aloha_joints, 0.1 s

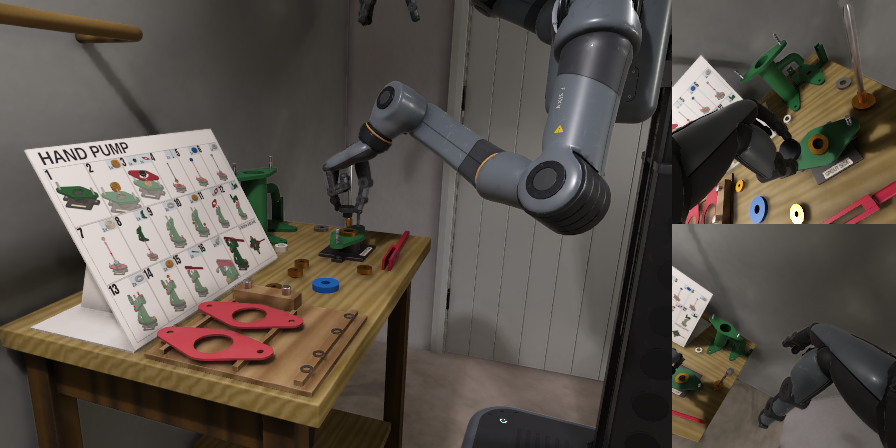R joints 98 64 -56 129 84 -98 86, 474 -39 482, 0 0 -100, 100 0 0, 96, tips 17 -13 122, 29 106 123, 6 107 125, -18 107 121. L joints -2 34 -30 130 3 -81 45, 472 188 104, -1 1 -100, -100 -5 1, 18, tips 16 -22 124, 25 -67 125, 6 -45 64, -14 -43 56. Torso joints 651. Base. Camera 98 1086 326, 39 -88 -26, -91 -41 1
[-0.033, 0.602, -0.516, 2.264, 0.059, -1.421, 0.783, 0.19, 0.016, -0.022, 0.124, 0.025, -0.067, 0.125, 0.006, -0.045, 0.064, -0.014, -0.043, 0.056, 1.717, 1.111, -0.976, 2.245, 1.471, -1.709, 1.496, 1.00, 0.017, -0.013, 0.122, 0.029, 0.106, 0.123, 0.006, 0.107, 0.125, -0.018, 0.107, 0.121, 0.651, 0.000, 0.000, 0.000]

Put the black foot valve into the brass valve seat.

[0.014, 0.513, -0.605, 2.170, -0.061, -1.442, 0.888, 0.03, 0.018, -0.031, 0.122, 0.024, -0.059, 0.123, 0.006, -0.045, 0.064, -0.013, -0.043, 0.056, 1.718, 1.110, -0.976, 2.245, 1.472, -1.710, 1.498, 1.00, 0.017, -0.013, 0.122, 0.029, 0.106, 0.124, 0.006, 0.107, 0.125, -0.018, 0.107, 0.121, 0.651, 0.000, 0.000, 0.000]
